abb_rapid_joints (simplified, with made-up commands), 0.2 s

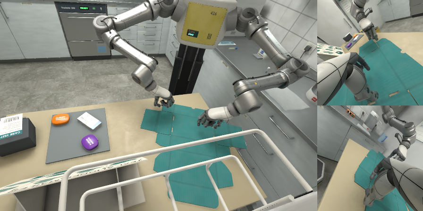R joints 52 60 -68 116 94 -40 -40, 540 -128 25, 7 15 -99, -3 99 14, 18, tips 16 26 123, 18 72 123, 7 47 80, -10 43 71. L joints 58 50 -64 101 91 -53 -30, 627 108 47, -1 -1 -100, -11 99 -1, 46, tips 12 -8 133, 16 -94 135, 7 -47 81, -11 -43 71. Torso joints 808. Base. Camera 1180 -131 686, -70 -3 -72, -16 98 12
T_ROB_R: MoveAbsJ [51.6,60.4,-68.0,116.1,94.0,-39.6,-40.3], v10, fine, tool0;
T_ROB_R: g_MoveTo 18.1;
T_ROB_R: Set_thumb [15.5,25.5,122.9];
T_ROB_R: Set_index [17.7,72.4,123.1];
T_ROB_R: Set_middle [6.5,47.2,80.0];
T_ROB_R: Set_ring [-10.5,43.2,71.1];
T_ROB_L: MoveAbsJ [58.2,49.6,-63.9,100.8,91.1,-53.0,-29.5], v10, fine, tool0;
T_ROB_L: g_MoveTo 45.9;
T_ROB_L: Set_thumb [11.7,-8.2,132.8];
T_ROB_L: Set_index [16.4,-93.6,134.5];
T_ROB_L: Set_middle [6.5,-47.2,80.5];
T_ROB_L: Set_ring [-10.6,-43.5,71.5];
Set_torso [807.9];
Set_base [0.0,0.0,0.0];

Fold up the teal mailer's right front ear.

T_ROB_R: MoveAbsJ [51.1,59.9,-68.3,115.5,93.4,-39.3,-40.5], v40, fine, tool0;
T_ROB_R: g_MoveTo 16.4;
T_ROB_R: Set_thumb [16.5,27.5,121.9];
T_ROB_R: Set_index [17.5,72.8,123.5];
T_ROB_R: Set_middle [6.5,47.2,81.0];
T_ROB_R: Set_ring [-11.5,43.2,71.3];
T_ROB_L: MoveAbsJ [57.7,49.1,-64.2,100.5,90.2,-52.5,-29.4], v40, fine, tool0;
T_ROB_L: g_MoveTo 45.7;
T_ROB_L: Set_thumb [12.4,-7.9,132.9];
T_ROB_L: Set_index [16.5,-94.1,134.8];
T_ROB_L: Set_middle [6.5,-46.4,80.0];
T_ROB_L: Set_ring [-10.6,-43.3,72.1];
Set_base [0.0,0.1,0.0];
